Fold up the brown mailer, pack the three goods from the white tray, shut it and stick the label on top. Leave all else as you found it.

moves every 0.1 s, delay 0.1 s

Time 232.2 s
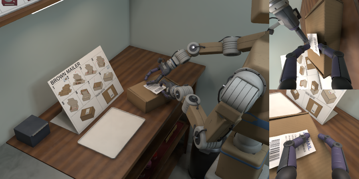C536 R514739608419556483474491596023t500480646i500519646e622684606 L533735583465547581531588463020t500519646i500482646e569713469

hold
hold
hold
hold
L511497486503500502500
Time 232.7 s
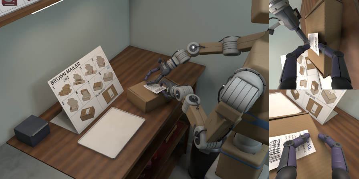C536 R514739608419556483474491596022t500480646i500519646e622684606 L533735582465547581531588463020t500519646i500482646e569713469

R503506501 L518495474506500505500
R504497499501502498500 L508493473506500505500
R506487496500502498500t500502500 L494492478505500504500
R514481484498502499500e522506511 L488491480505500504500
R524483470496503499500t500499500e531514509 L488490479505500504500
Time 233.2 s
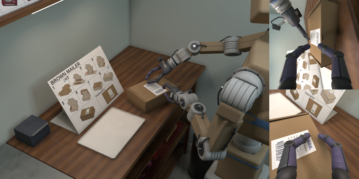C536 R515736607420557484476492597021t500481646i500519646e625685607 L534732572462537585524592470020t500519646i500482646e571717457

R529495464496503500500t500499500e530519502 L489490479505500504500
R527505467496503500500e526519497 L487491478506500504500
R516514479e514514494 L487492480505500504500
R507520491 L486492480505500504500
R501516497 L486491481505500504500
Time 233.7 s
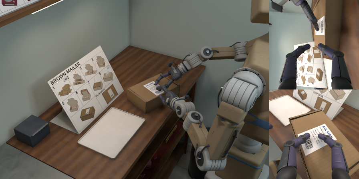C536 R527738592420558485480498598022t500480646i500519646e639693609 L528727561460526588517596479020t500519646i500482646e568717444

R501510499 L488491481505500504500
L492495488
R502505499
R502494499
R502483499 L501498500
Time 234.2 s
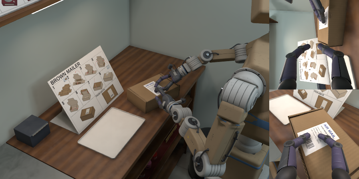C536 R527740592419557484480498598022t500481646i500519646e640695607 L523725554459520589513598484020t500519646i500482646e565715437

R501482499
R501491499
hold
hold
hold
R501499499
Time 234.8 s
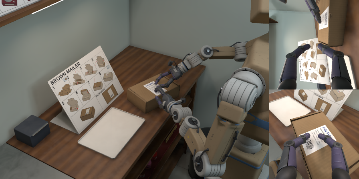C536 R527735592420557484480499598022t500480646i500519646e640693609 L523724554459520589513598484020t500519646i500482646e565715437

R503490503t500488500i500512500 L497496496t500512500i500488501
R507473512t500476500i500524500 L492492491502500501500t500524500i500476501
R515466519t500467500i500534500 L488488487502500502500t500534500i500466500
R524471522t500468500i500534500e519483521 L486486486502500502500t500531499i500465499
R530478523t500478499 L487487487503500502500t500522499i500476499
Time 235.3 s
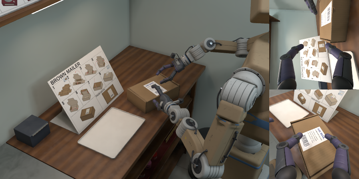C536 R532725598419557485480498598076t500452647i500545647e643690613 L519721551459518589512598486075t500547647i500456648e563714433

R532480524 L487487487503500502500t500512499
R532480524 L486487486502500502500
R531481523t500499500 L486487486502500502500t500502500e486492488
R531481524 L486486486503500502500e487492489
R531480523 L486487486e489492490
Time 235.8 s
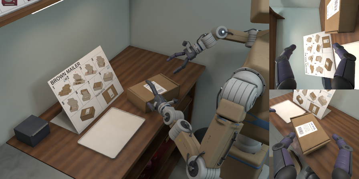C536 R550714613419557485480498598109t500436646i500562647e661680624 L510713543458512590508599491110t500564646i500438647e556710425

R524484517 L490490490502499501500e492494493
R511492507 L496494495e496498498
Le499500500
hold
hold
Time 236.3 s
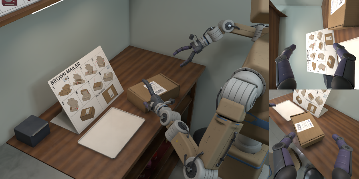C536 R556710618420557484480499598110t500436646i500562647e666677626 L508711540457510590507599492110t500564646i500438647e554708423

R501499499
hold
hold
L501499498
hold
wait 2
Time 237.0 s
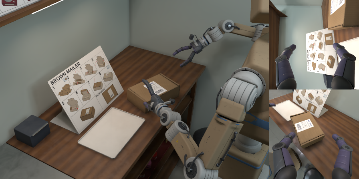C536 R556710618420557484480499598110t500436646i500562647e667677625 L508711540457510590507599492110t500564646i500438647e554708422

hold
hold
hold
hold
hold
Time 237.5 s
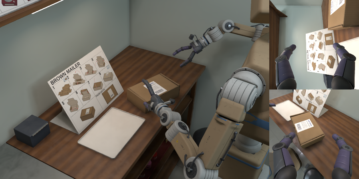C536 R556710618420557484480499598110t500436646i500562647e667677625 L508711540457510590507599492110t500564646i500438647e554708422

done
